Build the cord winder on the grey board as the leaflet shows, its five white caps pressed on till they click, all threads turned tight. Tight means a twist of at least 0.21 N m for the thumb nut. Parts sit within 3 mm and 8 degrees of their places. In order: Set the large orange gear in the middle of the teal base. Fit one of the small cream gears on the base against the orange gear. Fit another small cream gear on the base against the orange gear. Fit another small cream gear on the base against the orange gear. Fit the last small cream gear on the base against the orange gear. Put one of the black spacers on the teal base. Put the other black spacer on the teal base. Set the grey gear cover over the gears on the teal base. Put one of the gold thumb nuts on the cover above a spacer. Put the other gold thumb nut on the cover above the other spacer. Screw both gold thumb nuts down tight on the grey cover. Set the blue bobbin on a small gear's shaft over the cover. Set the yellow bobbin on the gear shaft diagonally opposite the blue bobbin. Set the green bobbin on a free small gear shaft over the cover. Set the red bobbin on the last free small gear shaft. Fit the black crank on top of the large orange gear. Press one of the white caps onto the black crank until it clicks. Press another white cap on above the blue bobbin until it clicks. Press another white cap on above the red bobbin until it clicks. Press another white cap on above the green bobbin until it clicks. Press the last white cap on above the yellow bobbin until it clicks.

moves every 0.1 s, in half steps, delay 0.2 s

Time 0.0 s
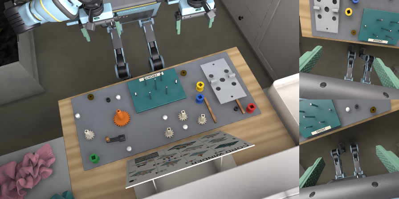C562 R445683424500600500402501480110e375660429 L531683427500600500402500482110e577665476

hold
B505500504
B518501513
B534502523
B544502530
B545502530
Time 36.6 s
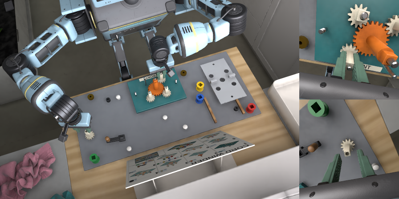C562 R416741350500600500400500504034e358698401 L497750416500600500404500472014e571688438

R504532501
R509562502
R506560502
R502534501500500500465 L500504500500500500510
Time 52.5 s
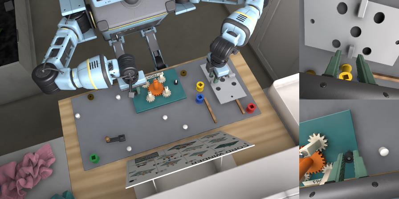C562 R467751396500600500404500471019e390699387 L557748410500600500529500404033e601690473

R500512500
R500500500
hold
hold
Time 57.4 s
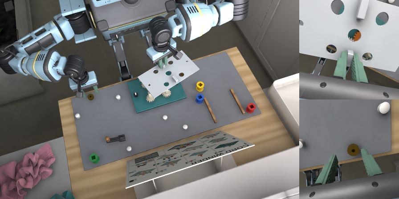C562 R413752398501600500404501471051e339704419 L495722414501600500410501456011e566675440

L477530500499518502500
L494516501
hold
hold
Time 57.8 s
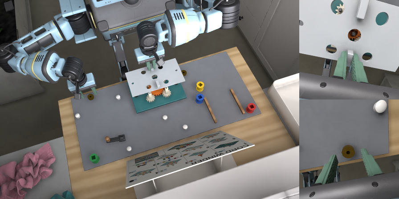C562 R413753398500600500404500471051e338704419 L488727414500600500404500472011e561677436

hold
L501500498
L501502498
L501506498498498499500
L500508500
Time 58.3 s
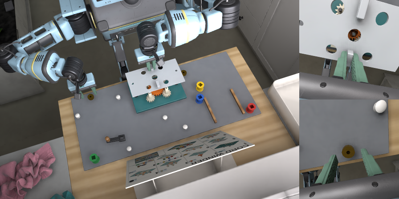C562 R413753398500600500404500471051e338704419 L488728414500600500404500472011e561677436

L500510500
L500510500
L500510500
L500510500
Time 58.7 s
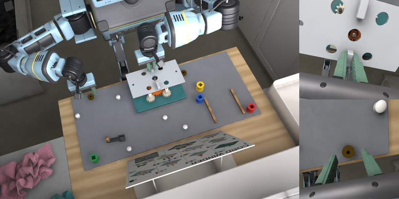C562 R413753398500600500404500471051e338704419 L488730414501600500404500471011e561678436

L500512500
L500512500
L500510500500500500500
L500508500
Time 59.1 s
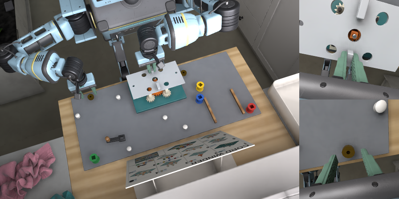C562 R413753398500600500404500471051e338704419 L488733414501600500404501471011e561679436

L500510500
L500510500
L500510500
L500510500
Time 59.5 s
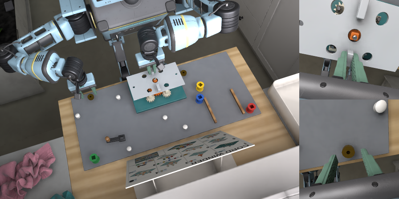C562 R413753398500600500404500471051e338704419 L488735414500600500404501471011e561681435

L500510500
L500510500
L500512500
L500510500
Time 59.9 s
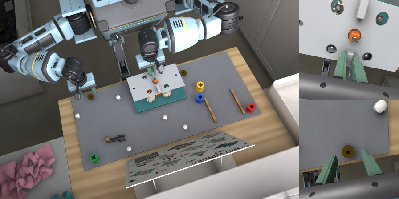C562 R413753398500600500404500471051e338704419 L488737414500600500404501471011e561682435

L500510500
L500510500
L500510500
L500510500
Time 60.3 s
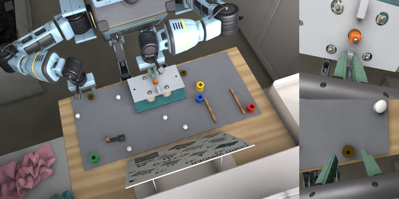C562 R413753398500600500404500471051e338704419 L488740414501600500404501471011e562684434

L500510500
L500510500
L500510500
L500510500
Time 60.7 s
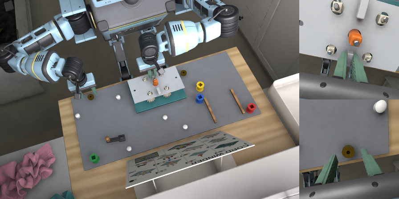C562 R413753398500600500404500471051e338704419 L488742414500600500404500471011e562685434

L500510500e496498499
L500510500
L500510500
L502510501
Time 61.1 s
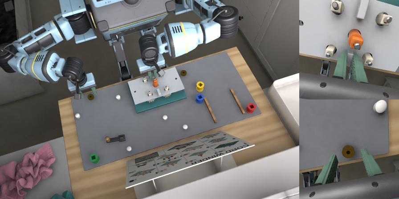C562 R413753398500600500404500471051e338704419 L488745414501600500404501471011e561685434

L502510501
L500510500
L500512500
L500510500
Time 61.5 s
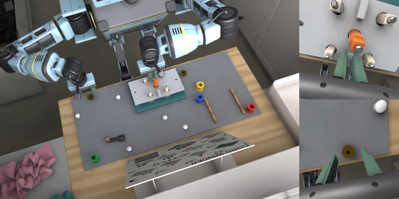C562 R413753398500600500404500471051e338704419 L488747414500600500404500471011e562687433

L500510500
L500510500
hold
hold
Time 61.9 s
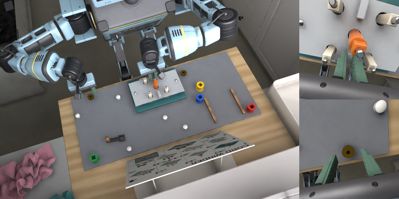C562 R413753398500600500404500471051e338704419 L488750414500600500404501471011e562688433

L500500500
L498504499
L498510499
L500498500
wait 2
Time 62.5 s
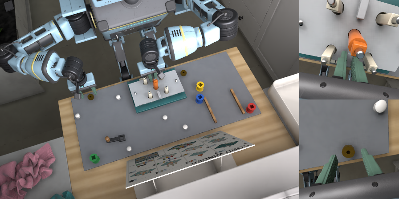C562 R413753398500600500404500471051e338704419 L488750414501600499404500471011e562688433

hold
hold
hold
R503516500
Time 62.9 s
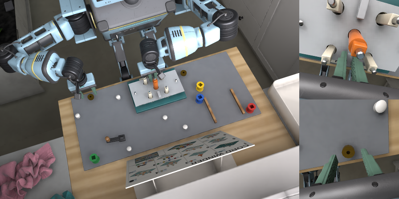C562 R413753398500600500404500471051e338704419 L488750414500600500404500471011e562689433

R503532500
R503530500
R501522498500500500460 L500500500500500500510
R500510500500500500460
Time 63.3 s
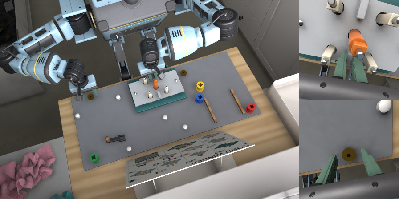C562 R413758398500600500404500471051e338706419 L488750414500600500404500471011e562689433

R500504500500500500460
R500500500500500500472
R503496500 L500494500
R513474500 L500464500
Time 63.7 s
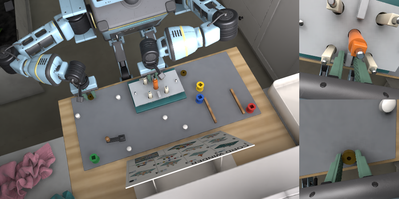C562 R413759398500600500404500471027e339706419 L488750414500600500404500471021e562689433

R530452498 L503430500
R560454499 L512410501
R588466498e576480423 L519408505500504500530
R602476497e589478420 L533436510500524500500
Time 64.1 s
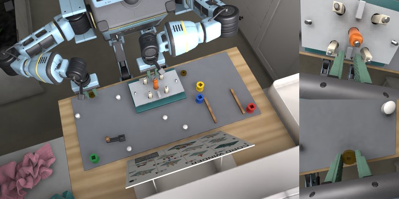C562 R422751398500600500404500471027e344704412 L489735414500600500404500471021e563683435

R604478498e595480428 L547474514500548500500
R601480498500500497500e596484440 L564510520501564498500
R602478497500500497500e599484448 L580532525501570498500
R602478497e600480457 L589546527502570501500
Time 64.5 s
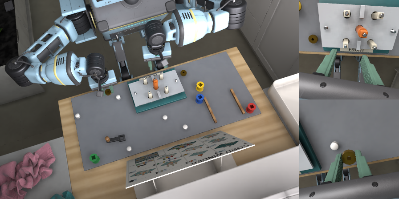C562 R442746397500600500404500471027e365700396 L499730417501600500400501502051e571682441

R599482497 L592552529502570501500
R584494497 L583560527500574500500e573552560
R562506498 L569564522500572500500e558546556
R534510499 L544564515500546500500
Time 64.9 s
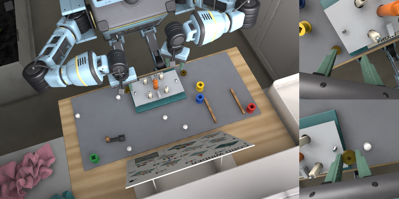C562 R462743396500600500404500471027e386697388 L518741423500600500415500553051e588693452

R513508500 L524556509
L509536505
hold
hold
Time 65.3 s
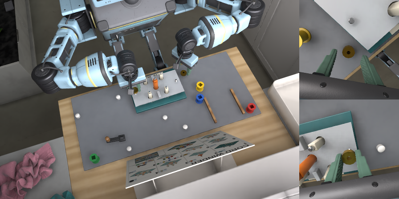C562 R467745396500600500404500471027e390697387 L524752425500600500428500569051e594701458

L500500500
hold
R499502502
R499506502
R499510502
R500510500
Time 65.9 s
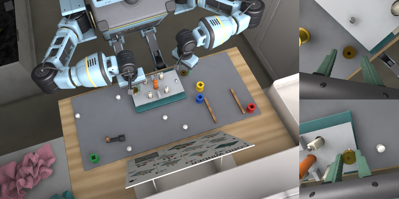C562 R467745396500600500404500471027e390697387 L524753425500600500427500569051e594701458

R500510500
R500512500
R500512500
R500510500
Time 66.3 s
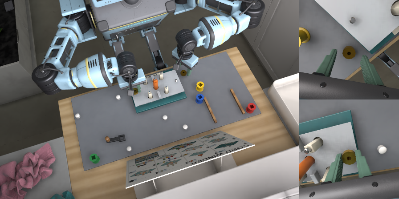C562 R467748396500600500404500471027e390699387 L524753425500600500427500569051e594701458

R500506500
hold
hold
L500516500
L500532500
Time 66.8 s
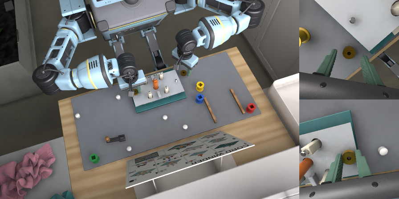C562 R467749396500600499404500471027e390699387 L524753425500600500427500569051e594701458

L500530500
L500520500500502500460
L500510500498502499460
L499504502500500500460
